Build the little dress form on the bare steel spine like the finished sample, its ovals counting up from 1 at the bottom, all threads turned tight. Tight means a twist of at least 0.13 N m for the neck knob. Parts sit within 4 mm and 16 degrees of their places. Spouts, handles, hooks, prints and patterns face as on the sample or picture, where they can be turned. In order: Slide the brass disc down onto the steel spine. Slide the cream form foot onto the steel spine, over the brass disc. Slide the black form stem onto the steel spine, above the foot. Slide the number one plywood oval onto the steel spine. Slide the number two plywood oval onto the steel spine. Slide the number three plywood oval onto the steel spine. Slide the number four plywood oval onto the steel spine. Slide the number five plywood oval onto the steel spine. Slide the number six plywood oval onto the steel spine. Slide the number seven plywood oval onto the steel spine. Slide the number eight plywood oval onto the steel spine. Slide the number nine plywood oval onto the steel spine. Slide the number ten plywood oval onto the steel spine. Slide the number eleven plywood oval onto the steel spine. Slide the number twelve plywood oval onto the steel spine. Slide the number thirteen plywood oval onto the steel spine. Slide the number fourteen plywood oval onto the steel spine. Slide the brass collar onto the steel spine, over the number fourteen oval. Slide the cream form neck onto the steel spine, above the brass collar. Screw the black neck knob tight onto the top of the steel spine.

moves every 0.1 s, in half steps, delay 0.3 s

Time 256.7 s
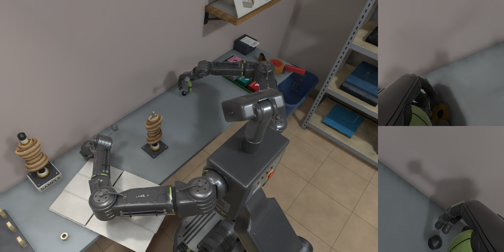C548 R513766560500600500427500568041t515519624i523575626m506575625r490540567l479539559e604707526 L410783453504600508588500453014t517474606i517433607m506456567r490460559l479460553e447725363

Lm500499498r500499499
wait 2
L504480500r499499499
L511454500500502500500
L534426507500506500500
L559412509500508500500
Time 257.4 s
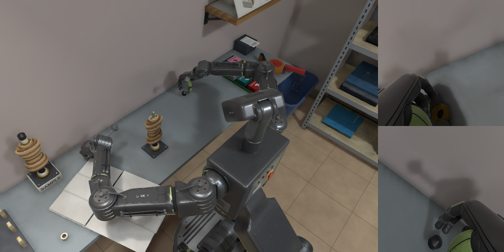C548 R513766560500600500427500568041t515519624i523575626m506575625r490540567l479539559e604707526 L410783453504600508588500453015t517474606i517433607m506455563r490458556l478459551e447725362

L576408512500510500500
L581410515500510500500e498460505
L583412515500510500500e500456511
L583414515498510499500
L583414515499510497500
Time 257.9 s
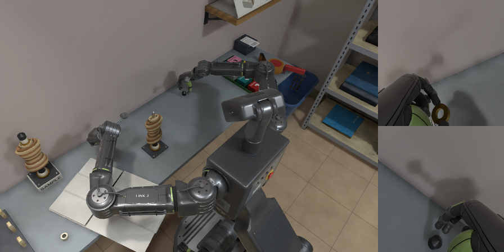C548 R513766560500600500427500568041t515519624i523575626m506575625r490540567l479539559e604707526 L426759456504600508585501447015t517474606i517433607m506455563r490458556l478458551e446716361

L583412515501512498500
L581414515500512500500
L581414515500510500500
L583414515498510499500e510448542
L584416514498510499500e514442541
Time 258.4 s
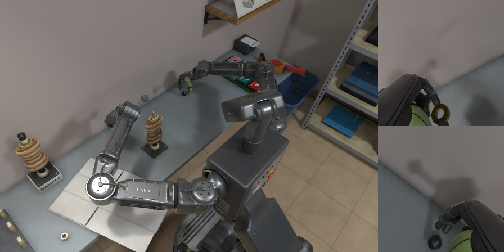C548 R513766560500600500427500568041t515519624i523575626m506575625r490540567l479539559e604707526 L446737460505600507580500439015t517474606i517433607m506455563r490458556l478458551e446707366

L586432514500510500500e516450542
L585454516501508498500e517462545
L571484512
L553508509500502500500
L529512504
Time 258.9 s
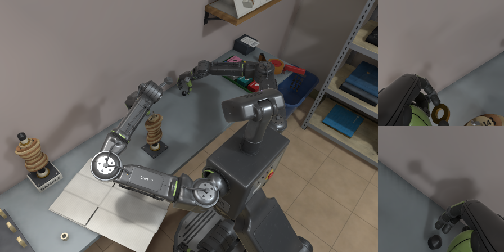C548 R513766560500600500427500568041t515519624i523575626m506575625r490540567l479539559e604707526 L468716464505600506574500432015t517474606i517433607m506455563r490458556l478458551e449693378

hold
hold
hold
hold
L502512496
L502524496501500498500
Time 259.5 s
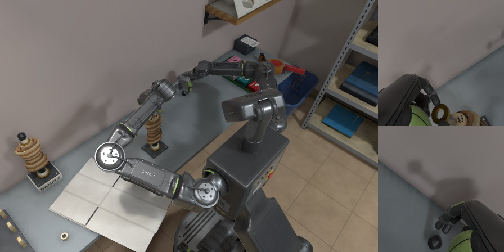C548 R513766560500600500427500568041t515519624i523575626m506575625r490540567l479539559e604707526 L478716466506600506573500431015t517474606i517433607m506455563r490458556l478458551e452690384

L500532496
L499534497t499495498r500499500
L501532498
L503528499
L501516498
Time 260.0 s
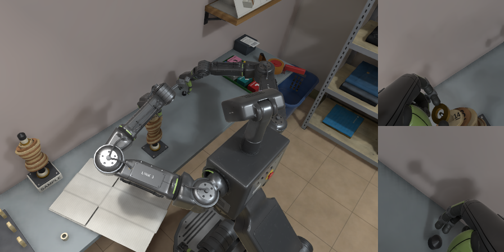C548 R513766560500600500427500568041t515519624i523575626m506575625r490540567l479539559e604707526 L478721466507600507573500431015t517474606i517433607m506455563r490458556l478458551e451693384

L501506498
hold
hold
L501502498
L501506498
